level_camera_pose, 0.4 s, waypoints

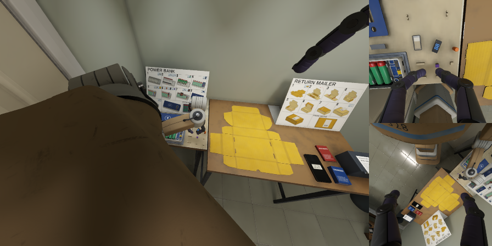R 202 84 105, 0 100 0, -50 0 87, 126, tips 0 -74 146, 0 74 147. L 63 627 407, -1 100 0, 98 1 -18, 19, tips 0 18 146, 0 -17 147. Base. Head 60 52. Camera 684, 0 79 61, 100 0 0
R550521276500600500450500587126t500500500i500500500 L516657352499600500598501482019t500500500i500500500 B500500500 E500500

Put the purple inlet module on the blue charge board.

L520658350500600499599500485019
